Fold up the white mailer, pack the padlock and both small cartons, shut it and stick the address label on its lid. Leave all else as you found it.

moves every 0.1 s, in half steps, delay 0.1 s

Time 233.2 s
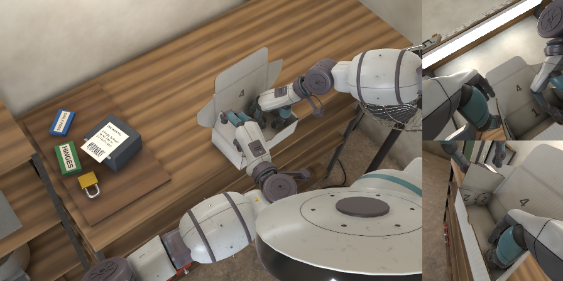C557 R562821469500600500401500514011t521543651i530573653m506575653e675712423 L533789438465567566535574443050t521476653i530406655m506406655e463786327

Rt500498501i500503501 L498524502489498507500t502502500
Rt500497501m500502501 L485530488493496509500t503504500
Ri500504502 L482542486497502508500e480502483
Rt500495502 L487554490498510504500t502504501e471498476
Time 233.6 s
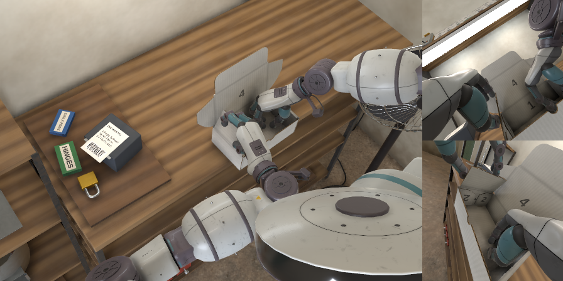C557 R561822469500600500401500514010t522544651i530573653m506576653e675712423 L533794439462570561533572438050t521476653i530406655m506406655e464786327

Ri500504501 L490552501492518499500e465494476
L493546505483520492500e466490480
Ri500504501m500501500 L494532513467514488500t500499500e476484499
L496518520454510484500t499498500i501502500e488476519
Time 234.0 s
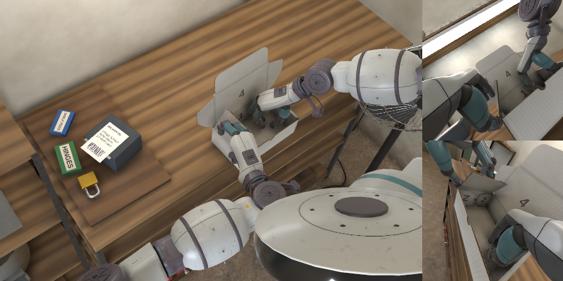C557 R561821469500600500401500514012t522543652i530574654m506577654e675712423 L531804437468573561527568432054t522480654i529404655m506406655e458786323

L497512524452512482500e489470525
L497512522458518483500i501503500
L498510518469532488500
L502512514479546493500
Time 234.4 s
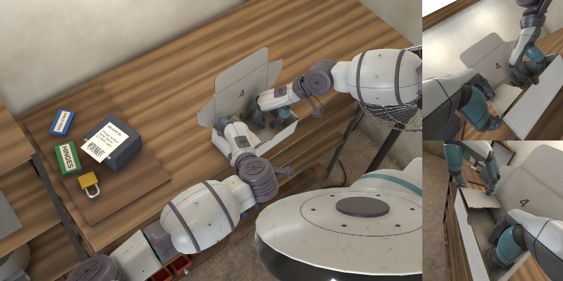C557 R561821469500600500401500514013t521543652i530575654m506577654e675712423 L531807440482590539525542413051t522478654i530406655m505407654e454780326

L505516513484556496500m501499501e434446492
L506518513486558496500i500499500e434434496
L505520513486558498500e439420507
L505516513484558498500m501501502
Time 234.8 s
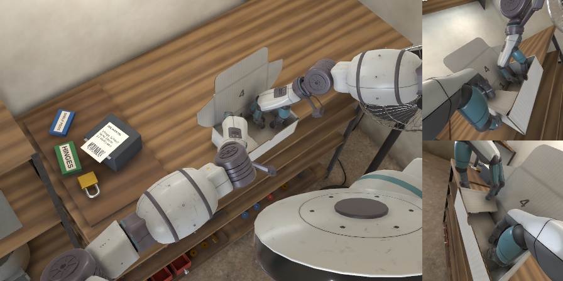C557 R561821469500600500401500514013t521543652i529575654m506578654e675712423 L532808442495595532494532405052t522478654i530407655m506405654e443769326

L505512511480558500500
L505512511478556501500m500502501
L505514511475552505500m500502500
L503518512475546509500e509366576
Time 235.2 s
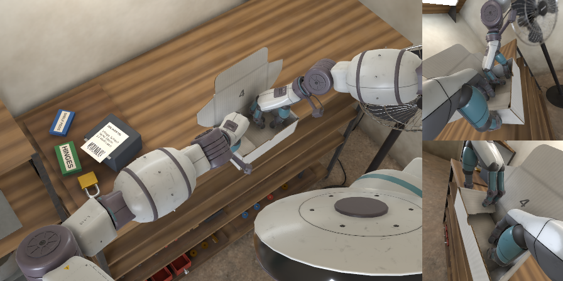C557 R561821469500600500401500514013t521543652i530575654m506578654e675712423 L534810443504598521456521413053t522478654i530406655m506404656e435749333

L503518512474538513500m500502499
L501518510476530513500
L501514506483518508500m499502499
hold
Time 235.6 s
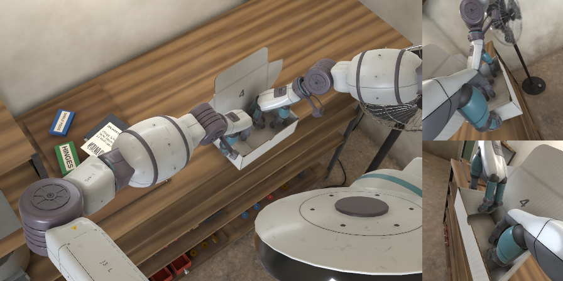C557 R561821469500600500401500514013t521543652i530575654m506578654e675712423 L535813444500600505433504426052t522478654i530406655m506406655e439727346

hold
hold
L496504500498500502500t500497500i499502500m500501500
L492506497498502502500t500494500i499505500m500501500
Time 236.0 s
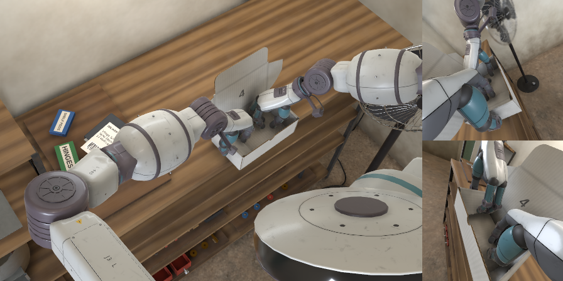C557 R561821469500600500401500514013t521543652i530575654m506578654e675712423 L535814444499600502430500428052t522478654i530406655m505406654e440726348

L491508495498504500500i500505500m500501500
L491508495498504500500t500495500i500506500m500501500
L491508495t500495500i500501500
L493506495498502500500t500495500
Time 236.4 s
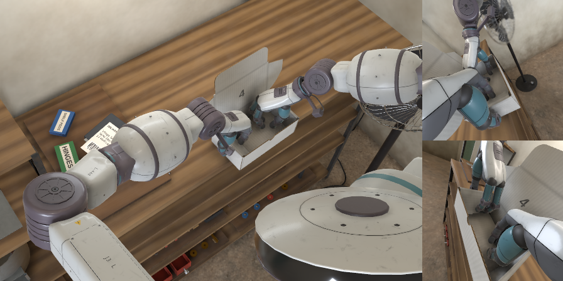C557 R561821469500600500401500514013t521543652i530575654m506578654e675712423 L534815443499600501429500429045t522473654i530409655m505406655e439727347

L493506495496502500500t500495500
L494504497498502500500t500495500e498494500
L494504499498502500500t499495500
L494504499t499496500
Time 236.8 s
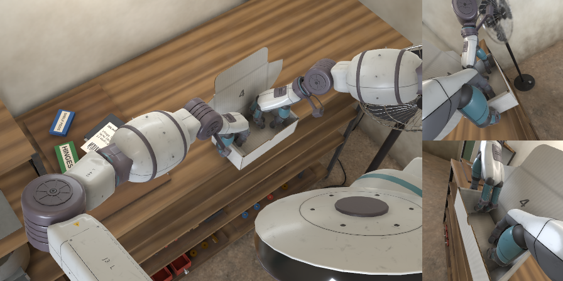C557 R561821469500600500401500514013t521543652i530575654m506578654e675712423 L532816442499600499428499431039t522466654i530408655m505406655e439727347

Lt500495500
L496504498500502500500t500495500
Lt500495500
L498502500502500498500t500495500
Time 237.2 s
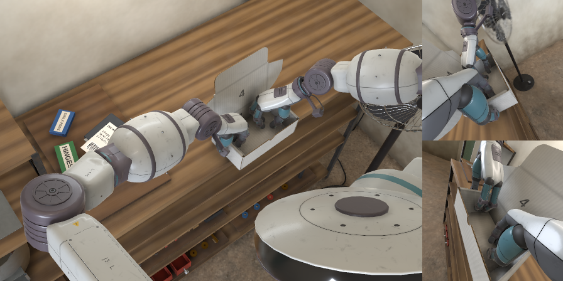C557 R561821469500600500401500514013t521543652i530575654m506578654e675712423 L531816442499600499427498431034t521461654i530408655m505406655e438727346

L498502500504500497500t500495500
L498502500505500493500t500494498i500506499m500503500
L500502500505500495500t502481492i500516496m501508498
Lt504469486i500524494m501512497
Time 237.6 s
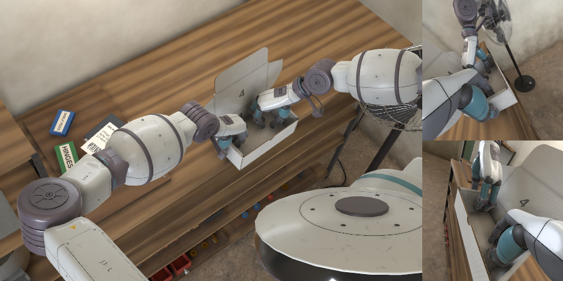C557 R561821469500600500401500514013t521543652i530575654m506578654e675712423 L531816442501600501427502432029t521456654i530408655m505406655e437728344

Lt504466484i500522494m500511497
Lt504467484i499521494
hold
hold
